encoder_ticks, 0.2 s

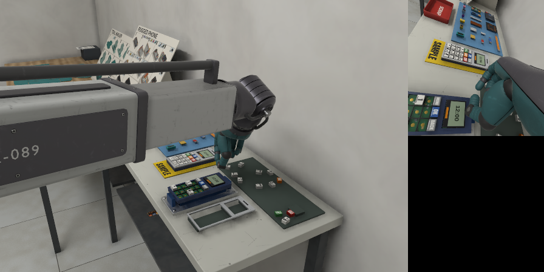R joints -1 82 172 31 -71 -54, 711 115 52, -21 3 -98, 62 78 -10, 0, tips 18 35 104, 19 60 104, 6 36 86, -9 32 78, -18 32 71. Torso joints 698. Base. Camera 176 -379 479, 63 64 -43, 72 -70 1
2036,2981,172,2405,1245,1431,0,18,35,104,19,60,104,6,36,86,-9,32,78,-18,32,71,698,0,0,2048

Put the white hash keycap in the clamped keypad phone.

2030,2977,164,2375,1314,1638,0,18,35,104,18,61,104,6,36,86,-9,32,78,-18,32,71,698,0,0,2048
